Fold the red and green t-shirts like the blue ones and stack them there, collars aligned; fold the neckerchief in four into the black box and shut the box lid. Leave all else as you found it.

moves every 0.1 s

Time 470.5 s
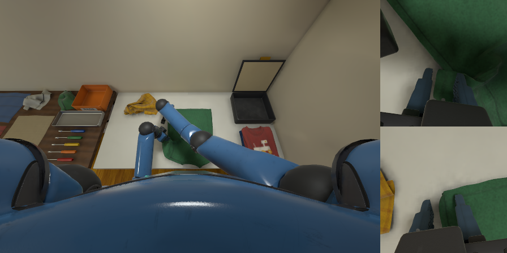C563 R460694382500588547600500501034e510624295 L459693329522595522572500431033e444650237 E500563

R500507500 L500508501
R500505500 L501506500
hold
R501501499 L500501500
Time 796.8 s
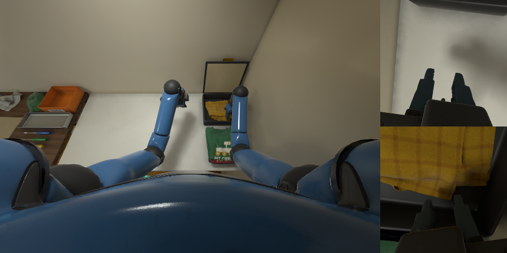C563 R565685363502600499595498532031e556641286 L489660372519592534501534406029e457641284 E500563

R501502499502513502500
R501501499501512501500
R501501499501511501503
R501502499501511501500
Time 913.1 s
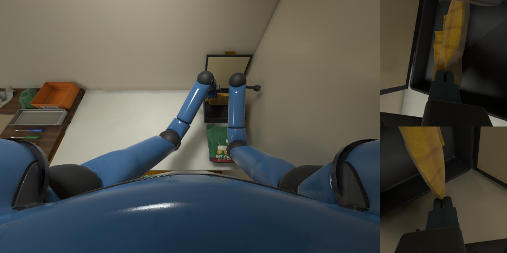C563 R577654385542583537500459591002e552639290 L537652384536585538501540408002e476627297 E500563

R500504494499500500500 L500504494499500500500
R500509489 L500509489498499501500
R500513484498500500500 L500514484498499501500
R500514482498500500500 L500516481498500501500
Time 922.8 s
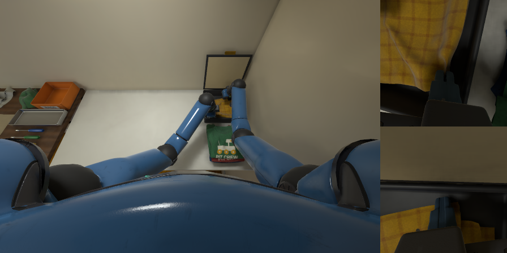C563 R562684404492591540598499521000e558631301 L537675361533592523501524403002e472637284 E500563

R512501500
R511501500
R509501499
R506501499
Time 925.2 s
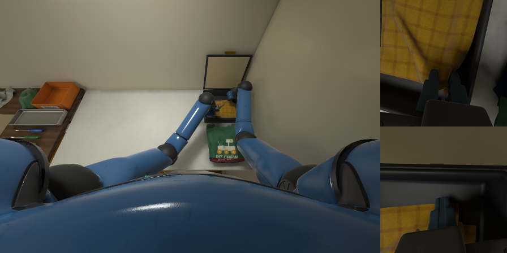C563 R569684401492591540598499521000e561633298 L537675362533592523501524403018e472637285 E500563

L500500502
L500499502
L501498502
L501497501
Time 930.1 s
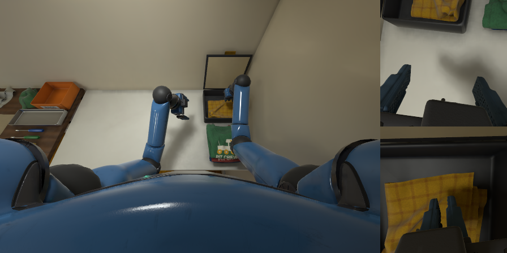C563 R559670388496595530599499517013e556637294 L494647352539587531501533406094e453646273 E500563

R480493478493502499500
R479494478493502499500
R478495477493502499504
R477496477493502499500
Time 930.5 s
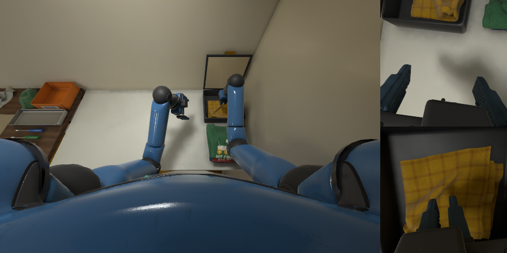C563 R550667378498598520599499514017e552638291 L493647352539587531501533406094e453646273 E500563

R478496478493502499503
R480497480494502500500
R482500483495502500500
R484505485495501500500
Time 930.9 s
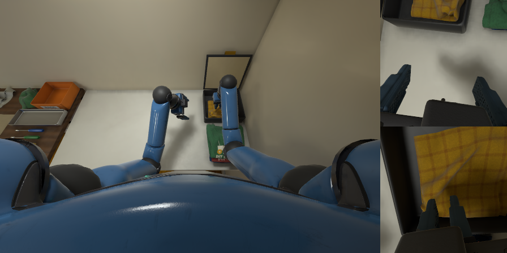C563 R541666369500599511599499511020e548639289 L494647352539587531501533406094e453646273 E500563

R486509486496501500500
R490511489
R493510492498500499500
R496506496
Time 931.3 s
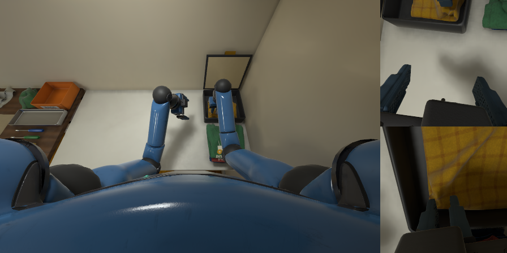C563 R536670364501600507599499510020e547641286 L493647352539587531501533406094e453646273 E500563

hold
hold
hold
R500503499
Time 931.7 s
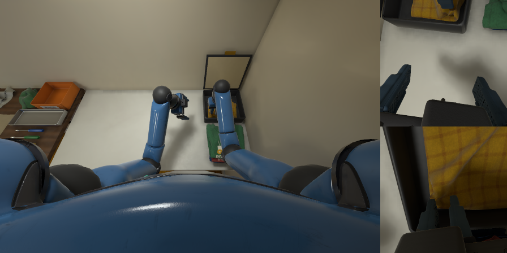C563 R536671364501600507599498510020e546641286 L493647352539587531501533406094e453646273 E500563

R501507497
R501511496
R501514496
R500515496
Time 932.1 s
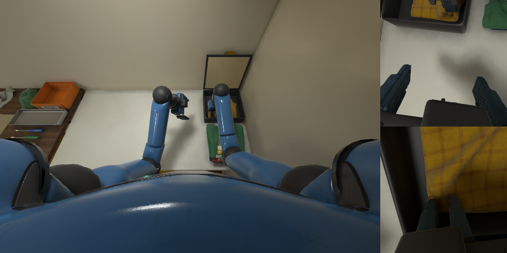C563 R536677362501600507599498510020e547642283 L493647352539587531501533406094e453646273 E500563

R500514497
R500511498
R500509498
R500507499
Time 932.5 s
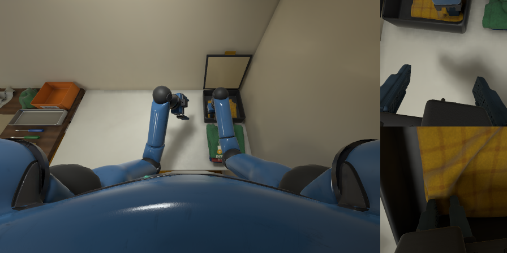C563 R536681361501600507599498510020e547643281 L493647352539587531501533406094e453646273 E500563

R500506499
R500505499
R500504500
hold
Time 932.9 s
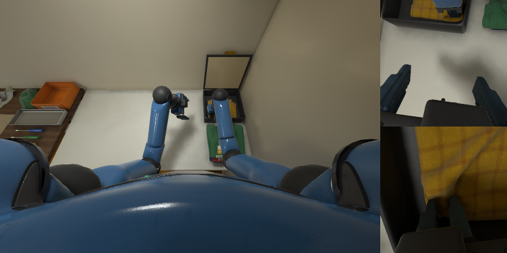C563 R536683361501600507599498510020e547643281 L494647352539587531501533406094e453646273 E500563

hold
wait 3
R500501500
R500502500
R500503499
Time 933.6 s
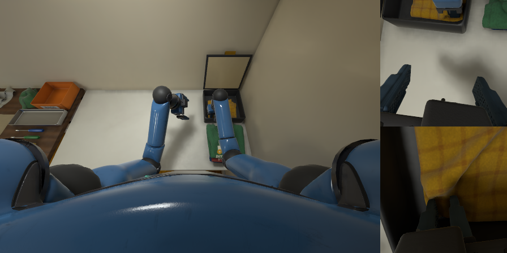C563 R536684361501600507599498510020e547643280 L493647352539587531501533406094e453646273 E500563

hold
hold
R501500500
hold
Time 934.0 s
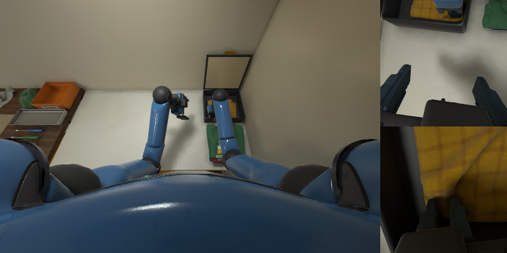C563 R537684361501600507599498510020e547643280 L494647352539587531501533406094e453646273 E500563

R500500500
hold
R500499500
R500496500
R500492500
R500488501
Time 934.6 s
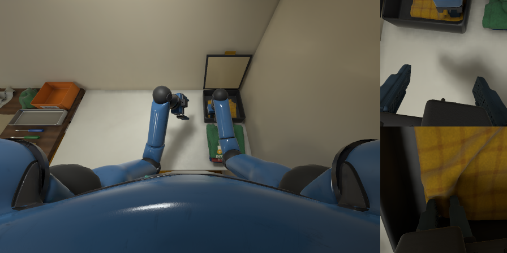C563 R537683361501600507599498510020e547643281 L493647352539587531501533406094e453646273 E500563

R500485501
R500483500
R500483501501500500507
R500483502
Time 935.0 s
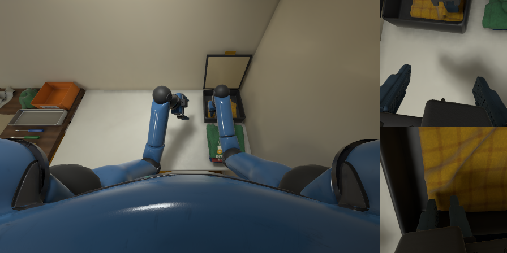C563 R537676362501600507599498510020e547643282 L494647352539587531501533406094e453646273 E500563

R501482503502501501513
R502481504503501501500
R503481505504501500507
R504480506505501500500
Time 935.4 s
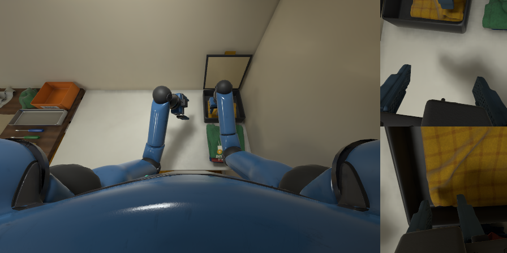C563 R537667363500599512600499509040e547642284 L493647352539587531501533406094e453646273 E500563

R504480507505501500507
R504479509506501500500
R505478510507501501508
R506477512508501501500
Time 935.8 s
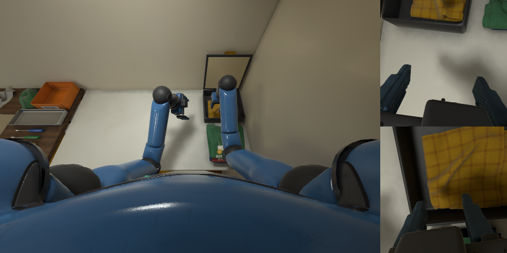C563 R539658367500598521600499507055e548641286 L494647352539587531501533406094e453646273 E500563

R506477512508501500507
R505478512507501500500
R504483510506501501508
R503488507505501501500
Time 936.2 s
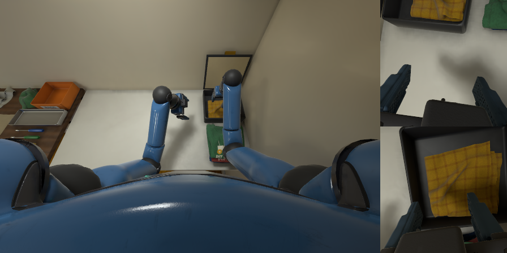C563 R542649372499595532600499505070e548639289 L494647352539587531501533406094e453646273 E500563

R502493504503501500500
R501497502
hold
hold
hold
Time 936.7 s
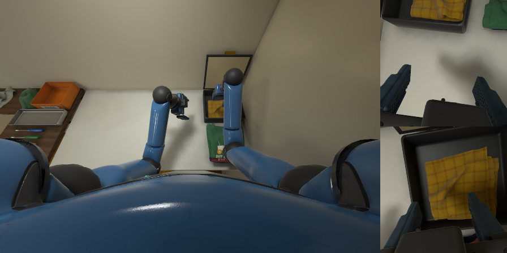C563 R542647374500594534600499505070e548639289 L493647352539587531501533406094e453646273 E500563

R501495503502500500503
R502490507505501500507
R504484513508502500500
R506478517510502500510
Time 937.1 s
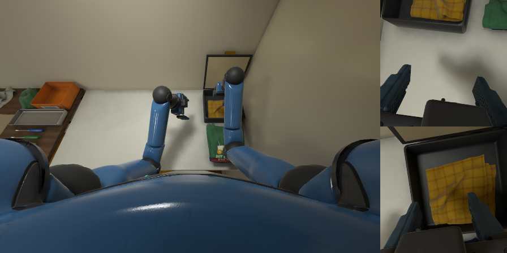C563 R543643377500591541600499503074e548639290 L493647352539587531501533406094e453646273 E500563

R507474521512502500500
R507471523512502500504
R507471523510502500500
R507473521508501500500
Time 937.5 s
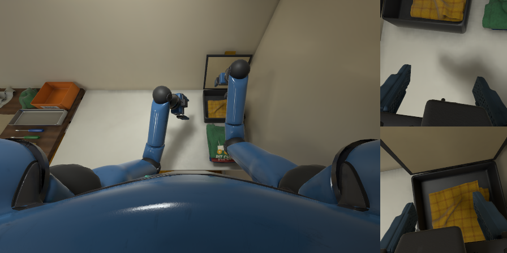C563 R546631387501583555600499500084e549636295 L493647352539587531501533406094e453646273 E500563

R506474520507500500500
R505474519505500500500
R504474518503500500500
R504473518503500500500
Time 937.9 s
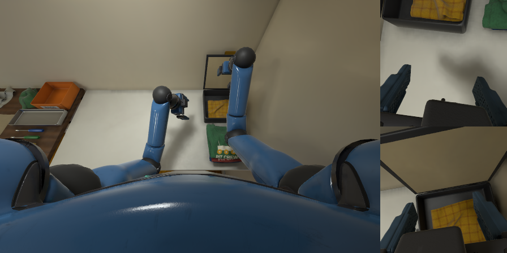C563 R548619395501579561600499500084e550630303 L493647352539587531501533406094e453646273 E500563

R504474518503500500500
R504476518502500500500
R504480518502500500500
R503484517
